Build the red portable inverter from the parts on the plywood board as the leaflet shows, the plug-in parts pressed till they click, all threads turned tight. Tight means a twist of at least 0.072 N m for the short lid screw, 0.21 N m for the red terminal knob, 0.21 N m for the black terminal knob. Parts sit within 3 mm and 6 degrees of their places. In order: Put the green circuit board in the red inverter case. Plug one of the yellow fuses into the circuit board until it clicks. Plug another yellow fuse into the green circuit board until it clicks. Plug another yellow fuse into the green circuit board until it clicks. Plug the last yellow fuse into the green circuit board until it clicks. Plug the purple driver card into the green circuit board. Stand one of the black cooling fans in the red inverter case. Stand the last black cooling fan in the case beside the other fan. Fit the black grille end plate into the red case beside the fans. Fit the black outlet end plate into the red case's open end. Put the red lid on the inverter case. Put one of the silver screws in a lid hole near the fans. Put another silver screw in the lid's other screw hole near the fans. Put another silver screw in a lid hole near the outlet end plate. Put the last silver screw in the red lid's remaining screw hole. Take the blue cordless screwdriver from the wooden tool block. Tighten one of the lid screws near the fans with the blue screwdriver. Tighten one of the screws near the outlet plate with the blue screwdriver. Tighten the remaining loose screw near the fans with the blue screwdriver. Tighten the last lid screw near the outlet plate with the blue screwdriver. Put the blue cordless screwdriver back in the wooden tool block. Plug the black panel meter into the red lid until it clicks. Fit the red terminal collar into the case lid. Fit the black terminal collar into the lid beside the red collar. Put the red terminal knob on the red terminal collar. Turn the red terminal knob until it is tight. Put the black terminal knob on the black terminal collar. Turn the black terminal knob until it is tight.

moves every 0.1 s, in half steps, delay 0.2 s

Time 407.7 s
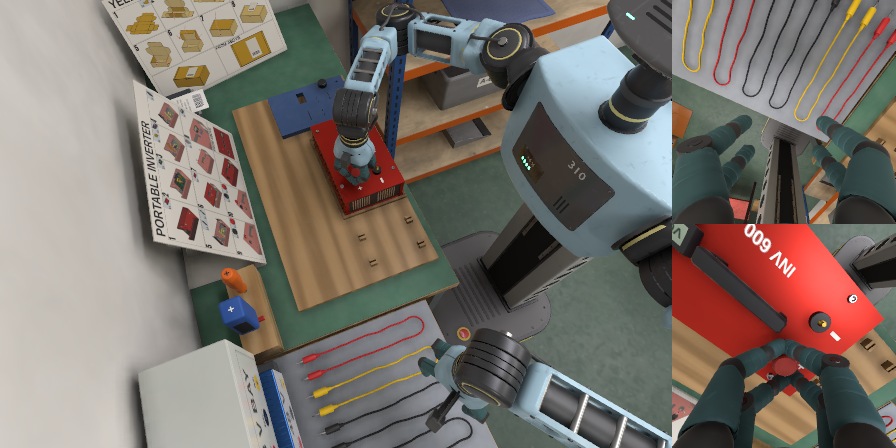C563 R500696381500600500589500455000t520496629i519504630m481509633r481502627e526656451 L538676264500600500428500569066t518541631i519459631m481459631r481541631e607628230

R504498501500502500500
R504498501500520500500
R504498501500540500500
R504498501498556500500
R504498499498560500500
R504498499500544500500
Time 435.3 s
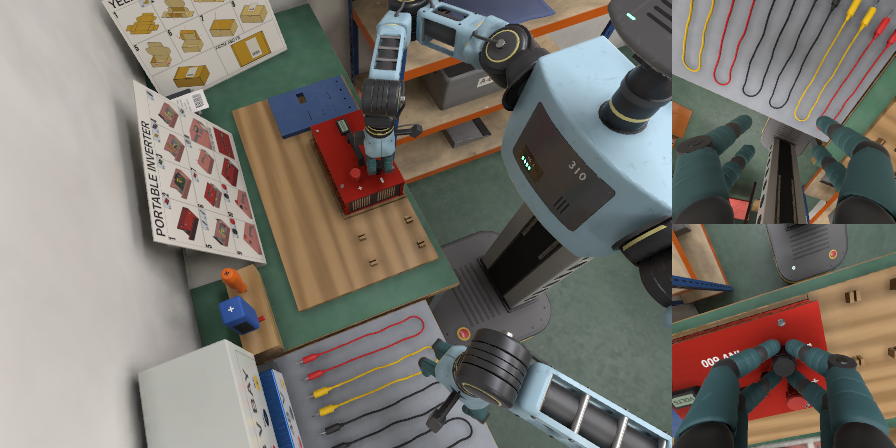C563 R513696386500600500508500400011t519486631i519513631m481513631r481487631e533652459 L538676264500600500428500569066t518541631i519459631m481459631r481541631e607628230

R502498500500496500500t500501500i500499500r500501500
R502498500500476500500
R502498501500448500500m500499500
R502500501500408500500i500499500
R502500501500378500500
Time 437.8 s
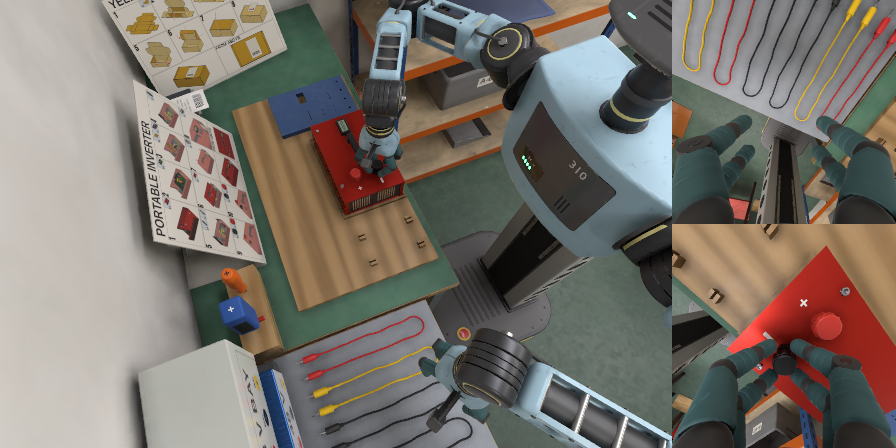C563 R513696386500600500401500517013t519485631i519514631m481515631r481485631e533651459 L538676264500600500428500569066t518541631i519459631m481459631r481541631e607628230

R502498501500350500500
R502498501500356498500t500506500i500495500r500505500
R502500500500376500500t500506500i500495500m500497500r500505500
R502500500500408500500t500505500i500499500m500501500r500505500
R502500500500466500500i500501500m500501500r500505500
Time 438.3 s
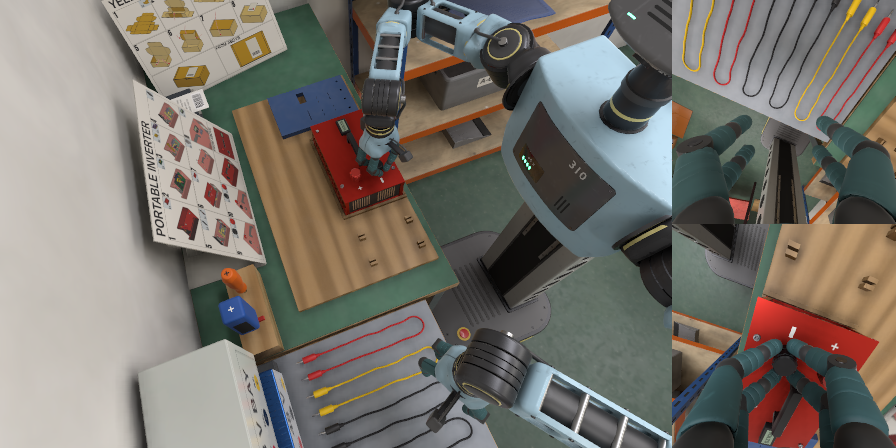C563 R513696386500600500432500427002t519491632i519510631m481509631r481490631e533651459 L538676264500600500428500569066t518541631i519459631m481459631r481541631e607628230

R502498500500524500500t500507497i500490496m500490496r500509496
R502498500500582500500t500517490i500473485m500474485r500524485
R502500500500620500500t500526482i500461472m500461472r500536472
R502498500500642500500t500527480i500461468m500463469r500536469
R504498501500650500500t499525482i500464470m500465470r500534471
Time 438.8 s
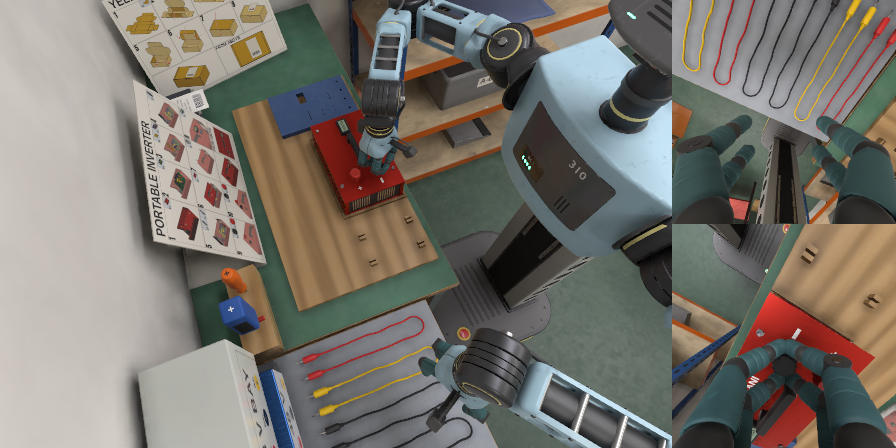C563 R513696386500600500432500427000t519498630i519504630m481503629r481498629e533651459 L538676264500600500428500569066t518541631i519459631m481459631r481541631e607628230

R504498501500650500500
R502498500500650500500
R502498500500650500500i500463469m500464469e497494497
R502498500500650500500
R502498500500650500500
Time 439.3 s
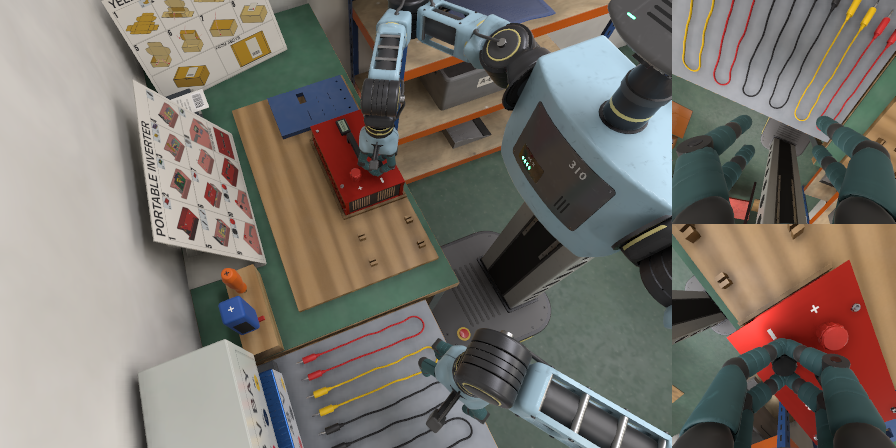C563 R513696386501600500408501538000t520498629i519505630m481504630r481498629e533651459 L538676264500600500428500569066t518541631i519459631m481459631r481541631e607628230

R502498501502650500500r500533472
R502498501502650500500
R502498501502650500500m500462468
R502498501500650502500i500462468
R502498501500650502500
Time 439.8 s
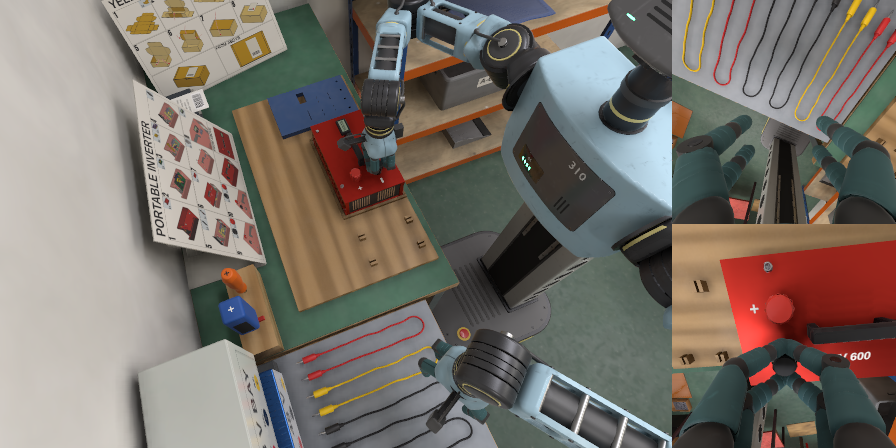C563 R513696385501600500494500600000t520499629i519505631m481505631r481499628e533651459 L538676264500600500428500569066t518541631i519459631m481459631r481541631e607628230

R502498501500650500500i500462467
R502498501500650500500
R503498503500650498500m500461467
R505498503502650500500
R505498503500650498500
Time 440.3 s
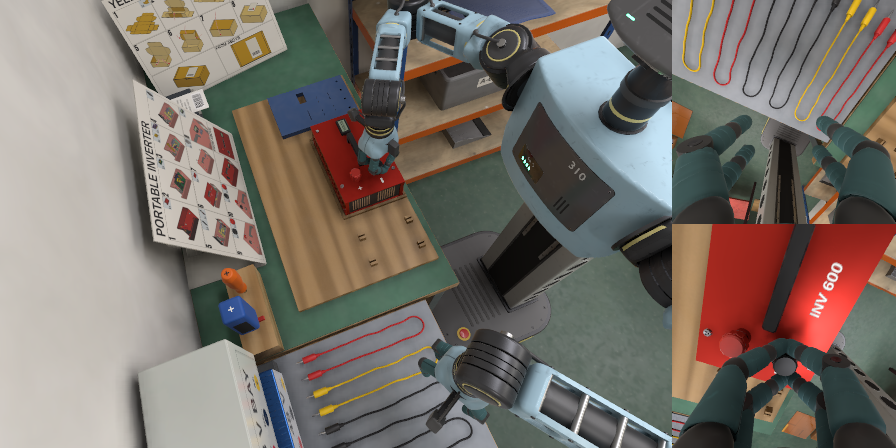C563 R513696385500600500587500549000t520498629i519507631m481505631r481500628e533652459 L538676264500600500428500569066t518541631i519459631m481459631r481541631e607628230

R504498501502650500500
R504498501500650500500m500461466
R504498501500650500500
R504498501500650500500e500498502
R504498501500646500500i500461467m500460466r500531474
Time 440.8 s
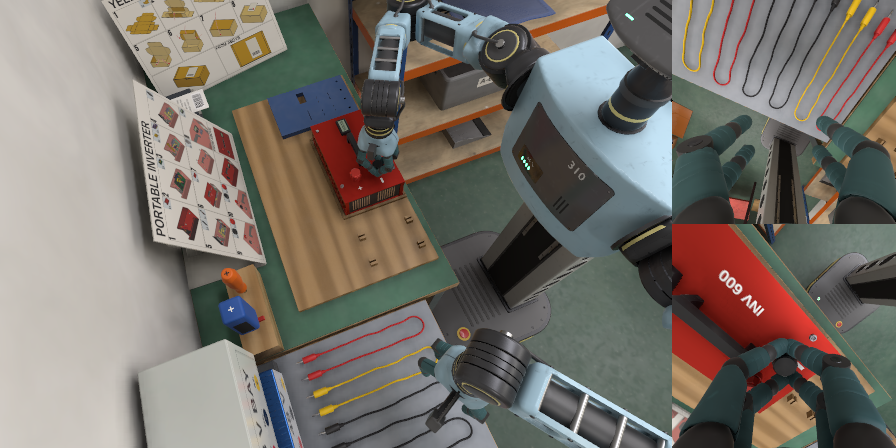C563 R513696386500600500588500453000t520498629i519507631m481507632r481500628e533652458 L538676264500600500428500569066t518541631i519459631m481459631r481541631e607628230

R506498499500624500500t499517489i500469478m500468477r500522484
R506498499500596500500t499501498i500489493m500488492r500503497
R504498499500558500500t499489501i500506499m500504498r500488503
Rt499489502i500508500m500508500r500486504
Rt499491502r500486504
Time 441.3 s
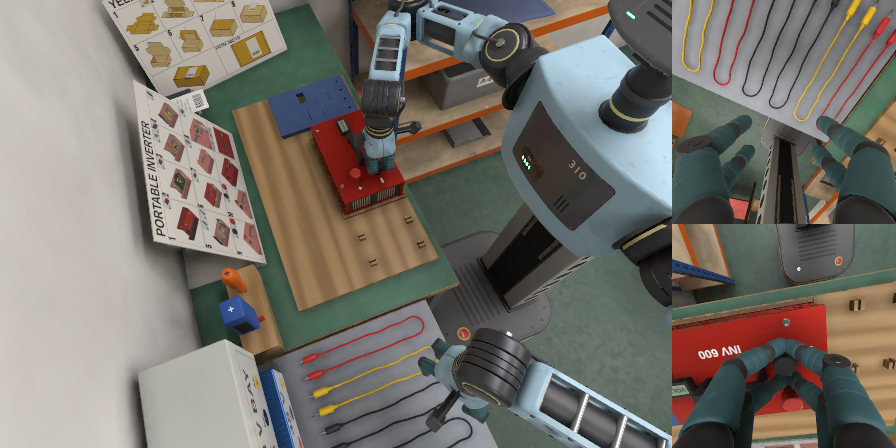C563 R513696386500600500512500401000t520495629i519507631m481506630r481498628e533652458 L538676264500600500428500569066t518541631i519459631m481459631r481541631e607628230

R504498501498502500500t499496501i500507501m500508501r500488503
Ri500503500m500503500r500494501
Ri500501500r500499500
hold
R502498500500496500500
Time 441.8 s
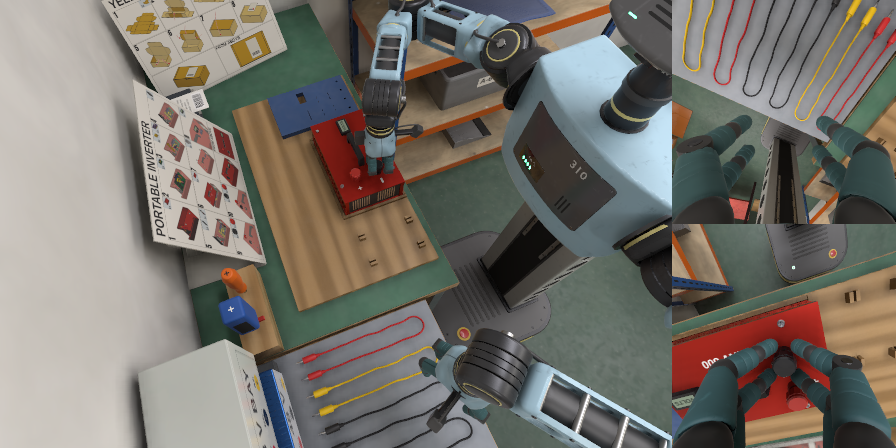C563 R513696386500600500507500400012t519486631i519515631m481515631r481484631e533652459 L538676264500600500428500569066t518541631i519459631m481459631r481541631e607628230

R502498500500474500500
R502498500500446500500r500501500
R500500502500408500500
R502500501500378500500
R502500501500360500500
R502500500500352500500
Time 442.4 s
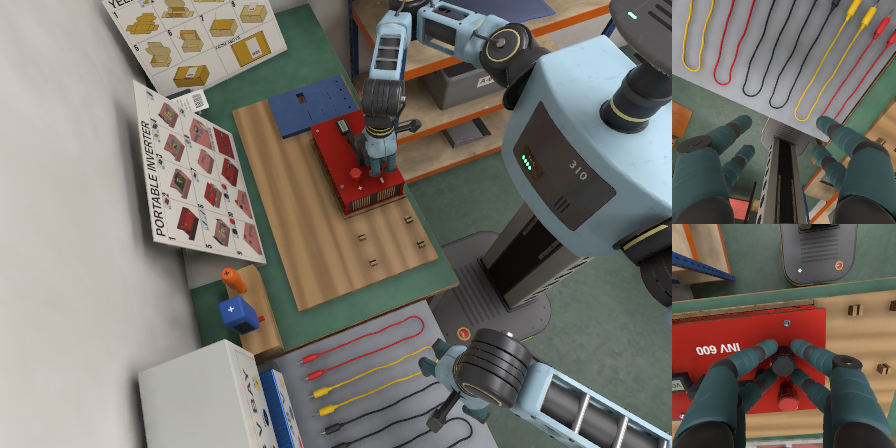C563 R513696386500600500534500406012t519486631i519515631m481515631r481485631e533652459 L538676264500600500428500569066t518541631i519459631m481459631r481541631e607628230

R502498500500350500500
R502498500500350502500
R502498501499350502500
R502500501498350500500
R502500501500350500500e498492500
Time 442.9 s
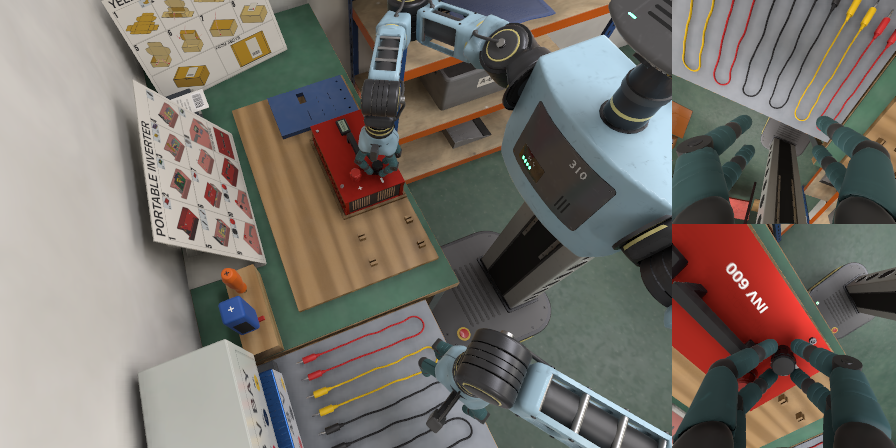C563 R513696385500600500600500496012t519486631i519515631m481515631r481485631e533652458 L538676264500600500428500569066t518541631i519459631m481459631r481541631e607628230

R502500501500350500500
R500498502500350500500
R502498501498350500500
R502498500498352500500
R502500500498352500500
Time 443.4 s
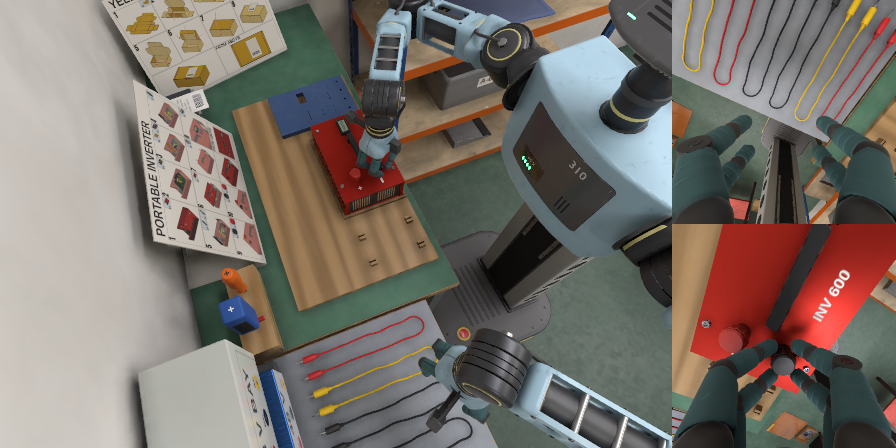C563 R513696386501600500547500588012t519486631i519515631m481515631r481485631e533651459 L538676264500600500428500569066t518541631i519459631m481459631r481541631e607628230

R502500500498350500500
R500500502500350500500
R500498502500350500500
R500498502498350500500
R502498500498350500500
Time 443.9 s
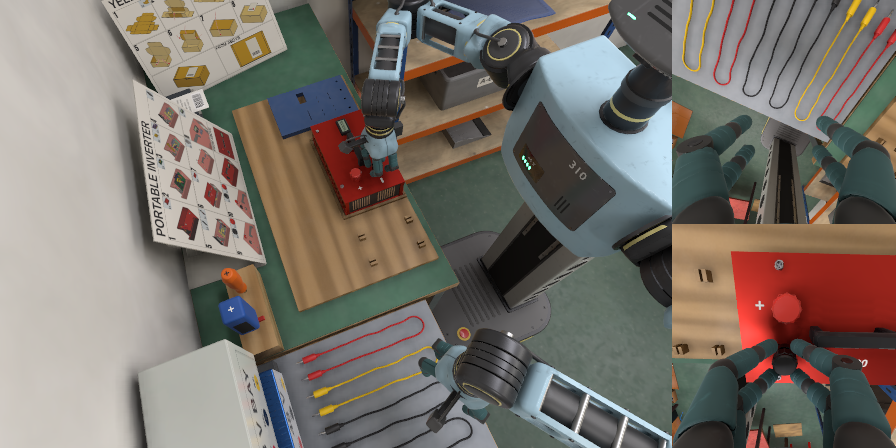C563 R513696386501600500451501587012t519486631i519515631m481515631r481485631e533651459 L538676264500600500428500569066t518541631i519459631m481459631r481541631e607628230

R502500501498350500500
R502500500500350500500
R502500501500350500500t500505500i500495500m500496500r500506500
R502498500500350500500
R502500501498354500500t500505500i500495500m500496500
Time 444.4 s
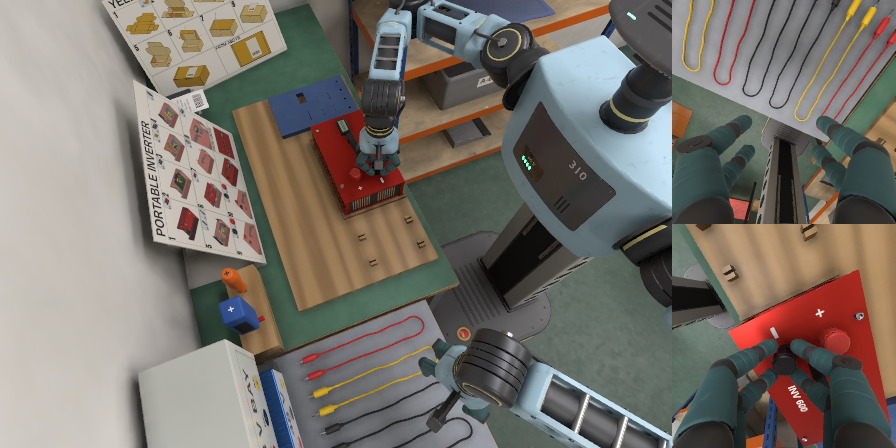C563 R513696386501600500400501495012t519486631i519515631m481515631r481485631e533651459 L538676264500600500428500569066t518541631i519459631m481459631r481541631e607628230

R502498501498376500500t500505500i500495500m500496500r500506500e500492500
R502500501500408500500t500505500i500495500m500496500r500501499
R502498500500466500500i500495500m500496500
R502500500500524500500m500496501
R502500500500584500500t500505497i500492496m500494497r500508497
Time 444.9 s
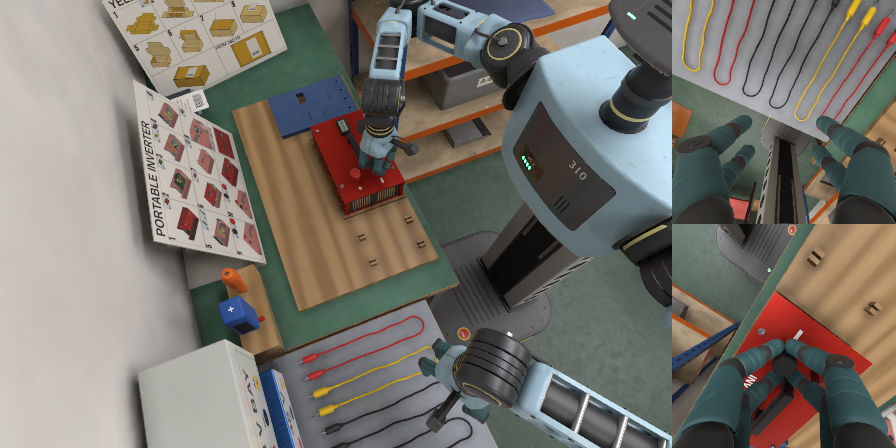C563 R513696386500600500449500414000t519493631i519509631m481509631r481492632e533650459 L538676264500600500428500569066t518541631i519459631m481459631r481541631e607628230

R502500501500622500500t500517491i500476486m500477487r500525487
R502498501500642500500t500526483i500464472m500465473r500537474
R502498500500648500500t500528480i500461467m500462468r500538469
R502496500500650500500t499525482i500464469m500465470r500533472
R502498500500650500500
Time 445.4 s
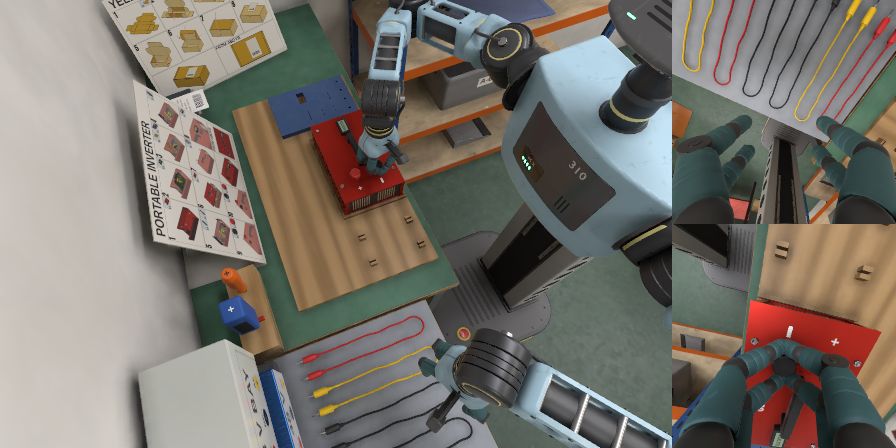C563 R513696386501600500412500452000t520498630i519504630m481504630r481498628e533651459 L538676264500600500428500569066t518541631i519459631m481459631r481541631e607628230

R502498500502650500500
R502498500502650500500m500463469
R502498501502650500500
R502498501500650502500
R502498501500650502500e500496502
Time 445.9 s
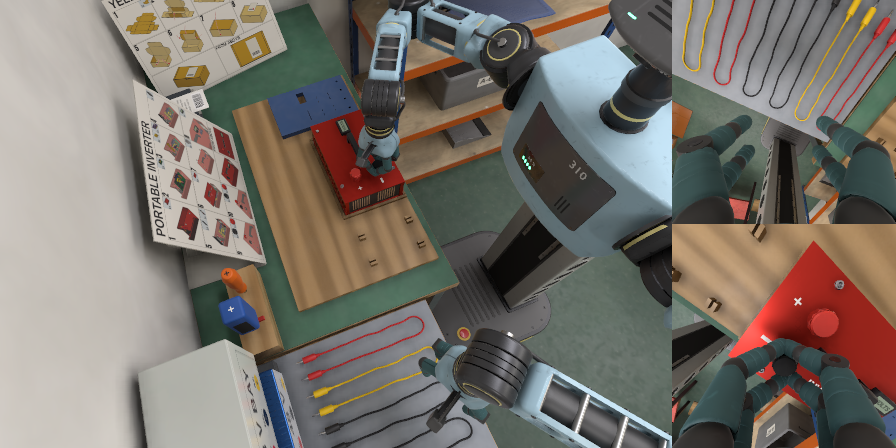C563 R513696385501600500418501558000t520498629i519504630m481506631r481500628e533651459 L538676264500600500428500569066t518541631i519459631m481459631r481541631e607628230

R502498501500650500500r500531474
R502498501500650500500m500462468
R502498501500650500500
R503498503500650500500
R503498503500650500500m500461467
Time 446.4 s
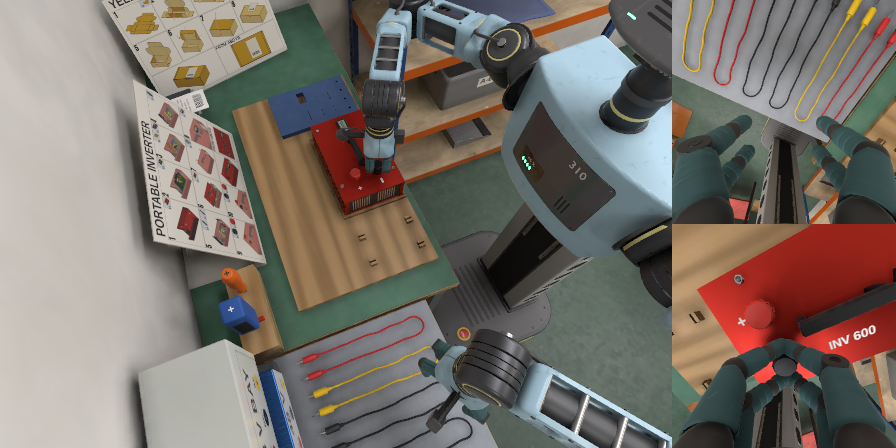C563 R513696385500600500516500599000t520498629i519504630m481507631r481500627e533651459 L538676264500600500428500569066t518541631i519459631m481459631r481541631e607628230

R505498503500650498500
R504498501501650498500
R504498501500650498500
R504498501502650500500
R504498501500650500500i500462468e497496497
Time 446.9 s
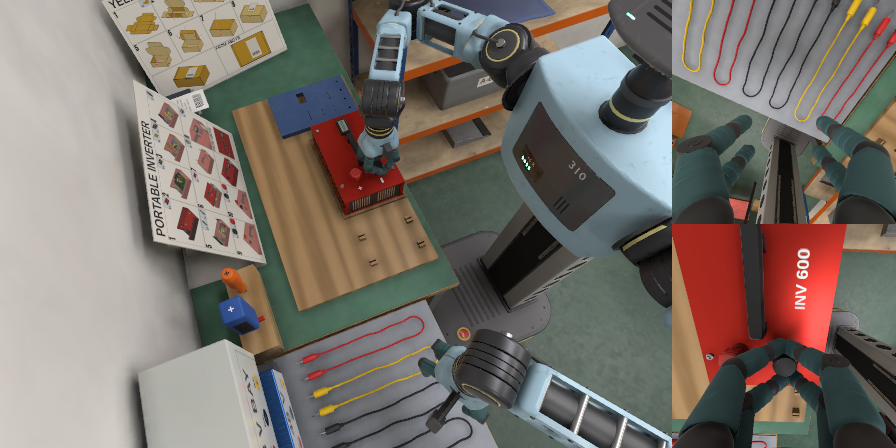C563 R513696385500600500598500518000t520497630i519505631m481508632r481500627e533652459 L538676264500600500428500569066t518541631i519459631m481459631r481541631e607628230

R504498501500650500500
R504496501500650500500
R506498500500646500500i500462468m500462468r500529475
R506498499500624500500t499518489i500471479m500469478r500521485
R504498499500596500500t499502497i500491493m500489492r500502498
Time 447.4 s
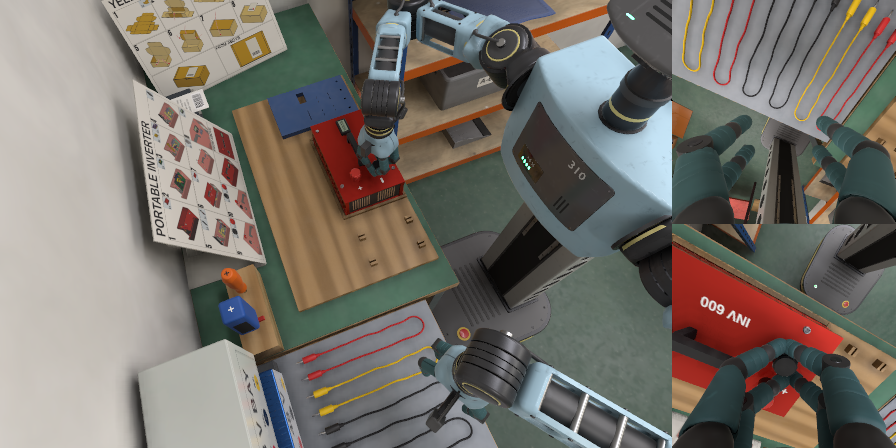C563 R513696386500600500559500419000t520497630i519505631m481508632r481501627e533652459 L538676264500600500428500569066t518541631i519459631m481459631r481541631e607628230

R504496499500558500500t499491501i500507500m500504499r500486504
Rt499490501i500509500m500505499r500485504
R504496499t499490502i500510502m500508501r500484504
Ri500509502m500506501r500487503
Rt499498501i500503501r500493502
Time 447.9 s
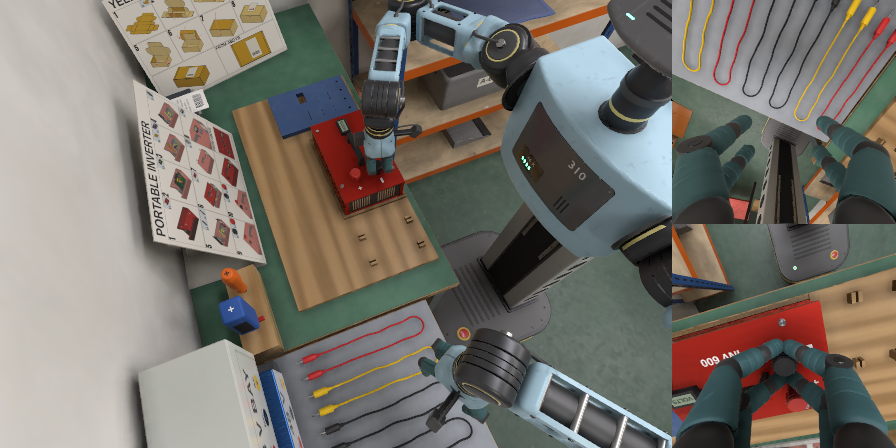C563 R513696386500600500508500400005t519488630i519510630m481511631r481492630e533652459 L538676264500600500428500569066t518541631i519459631m481459631r481541631e607628230

R500500500500496500500m500501500r500499500
R500500500500476500500t500501500r500502500
R502498501500448500500t500501500i500499500m500499500
R502498501498408500500
R502498501498378500500
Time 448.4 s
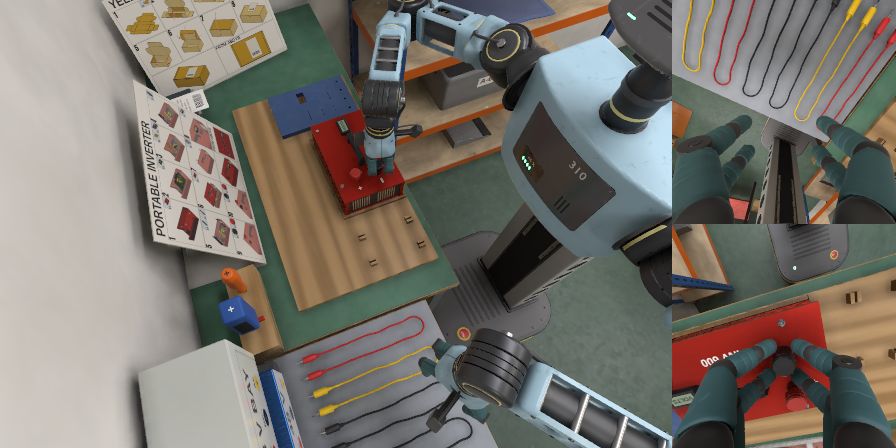C563 R513696386500600500512500401013t518485631i519515631m481515631r481484631e533652458 L538676264500600500428500569066t518541631i519459631m481459631r481541631e607628230

R500500500500358500500
R502500500500352500500
R502500500500350500500
R502498501500350500500
R502498501500350500500
